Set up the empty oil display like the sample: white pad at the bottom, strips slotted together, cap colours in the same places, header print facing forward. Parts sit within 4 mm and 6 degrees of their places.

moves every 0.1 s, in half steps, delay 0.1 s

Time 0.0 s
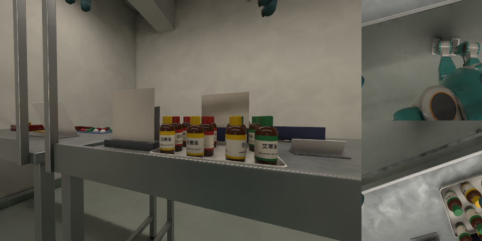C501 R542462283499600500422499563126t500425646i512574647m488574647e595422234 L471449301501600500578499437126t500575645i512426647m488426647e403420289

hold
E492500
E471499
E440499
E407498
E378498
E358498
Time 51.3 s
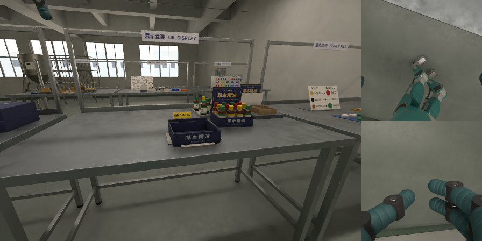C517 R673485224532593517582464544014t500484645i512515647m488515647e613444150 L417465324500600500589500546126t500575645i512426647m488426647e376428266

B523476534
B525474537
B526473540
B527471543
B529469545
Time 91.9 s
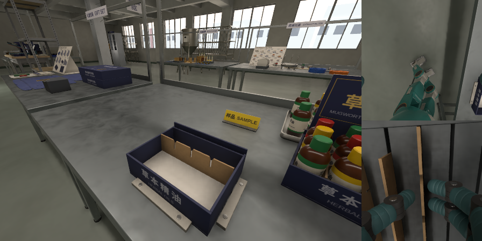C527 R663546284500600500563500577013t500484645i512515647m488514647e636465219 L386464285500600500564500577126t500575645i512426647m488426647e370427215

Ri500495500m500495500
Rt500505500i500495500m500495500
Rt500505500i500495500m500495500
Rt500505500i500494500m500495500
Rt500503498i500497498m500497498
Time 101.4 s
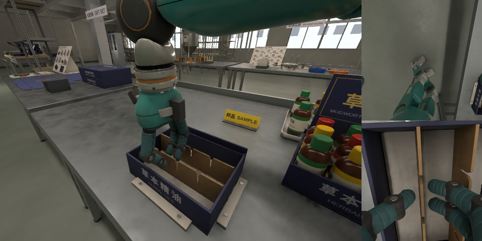C527 R495547306506600506562492578013t500484646i512515647m488515646e561478280 L386464285500600500564500577126t500575645i512426647m488426647e370426214

R500470500
R500464502
R502464500e502474502
R506454500e508468502
R516446498e518466502
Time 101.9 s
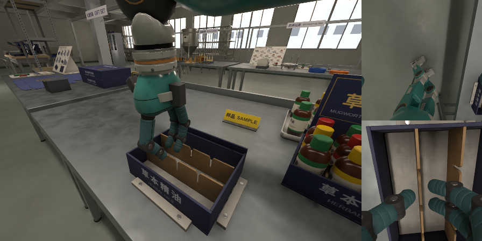C527 R495540307506600506562492578013t500484646i512515647m488515646e562474280 L386464285500600500564500577126t500575645i512426647m488426647e370426215

R546452492e550472498
R580462489498500500500e582478491
R598466485e598480481
R602470483498500502500e600480473
R602470483
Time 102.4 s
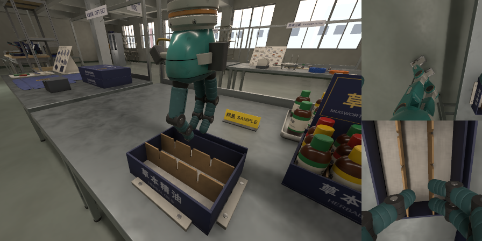C527 R510528304505600506562492578013t500484646i512515647m488515646e577466278 L386464285500600500564500577126t500575645i512426647m488426647e370426214

R604470483498502500500
R604468485496502500500
R602468485
R602470485
R602470485498500500500
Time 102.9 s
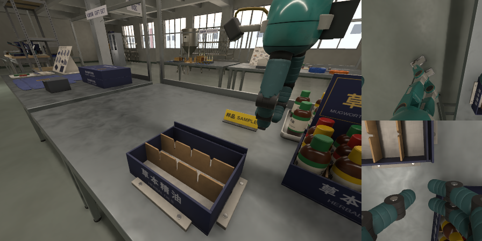C527 R537519299504600504563494578013t500484646i512515647m488515646e603461266 L386464285500600500564500577126t500575645i512426647m488426647e370426214

R602468485
R604468483498500500500
R604470483e561472422
R602470485498500500500e553472422
R602468485e545474422
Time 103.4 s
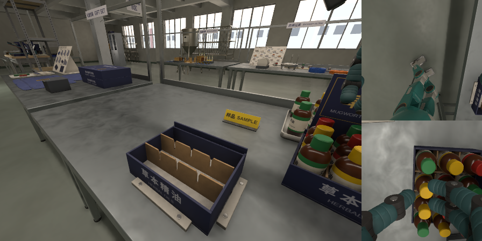C527 R565511294503600504563495578013t500484646i512515647m488515646e622455247 L386464285500600500564500577126t500575645i512426647m488426647e370426214

R602470485498500500500
R602470485498502500500
R604470483
R604470483498500500500
R604472485498500500500
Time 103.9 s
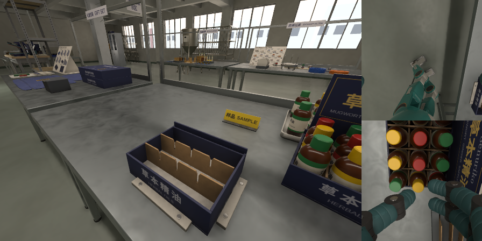C527 R592503290502600502563497577013t500484646i512515647m488515646e632450226 L386464285500600500564500577126t500575645i512426647m488426647e370426215

R604482485
R604492485498500500500
R602514483
R596536483498500500500
R588556485
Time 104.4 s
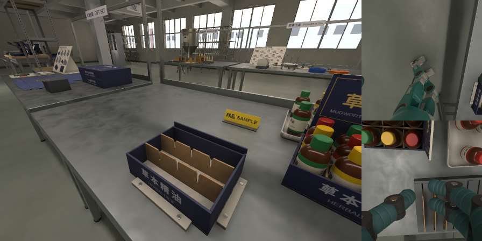C527 R620500285501600501563499577013t500484646i512515647m488515646e635447212 L386464285500600500564500577126t500575645i512426647m488426647e370426215

R582568487500500500500
R578572487500500500500
R578574487
R574570488500500500500
R568564488
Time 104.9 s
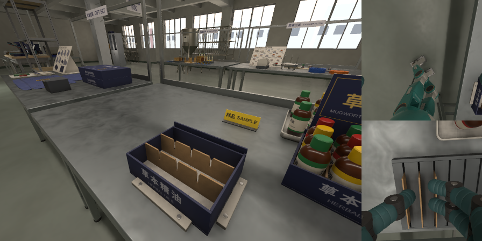C527 R642517281500600500563500577013t500484646i512515647m488515646e636449207 L386464285500600500564500577126t500575645i512426647m488426647e370426215

R554550490498500500500
R540536492
R520520498
hold
hold
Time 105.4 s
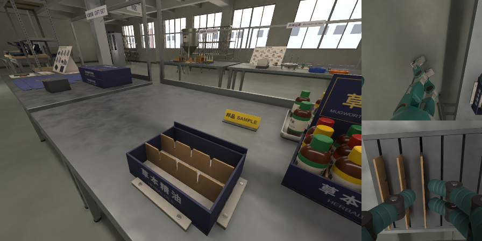C527 R655529279500600500564501577013t500484646i512515647m488515646e637453209 L386464285500600500564500577126t500575645i512426647m488426647e370426214

R500498498
R502502498
R508514492
R518528486
R526538480e500500498
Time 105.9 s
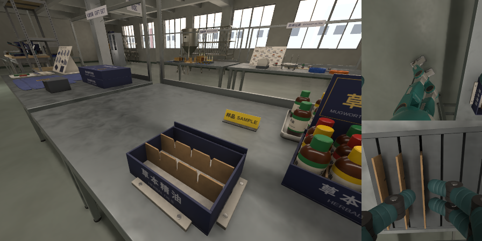C527 R656530278500600499563500577013t500484646i512515647m488515646e637453209 L386464285500600500564500577126t500575645i512426647m488426647e370426215

R528544476
R522542482
R514540488
R506536494
R502530498
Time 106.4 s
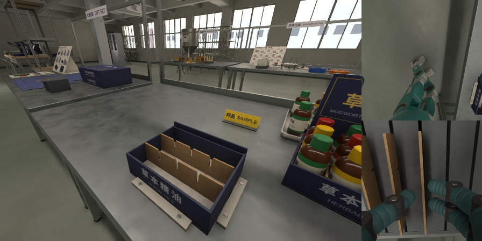C527 R662541273500600500564500577013t500484646i512515647m488515646e637455209 L386464285500600500564500577126t500575645i512426647m488426647e370426214

R500518500
hold
hold
Rt500505500i500496500m500496500
Rt500506500i500495500m500495500
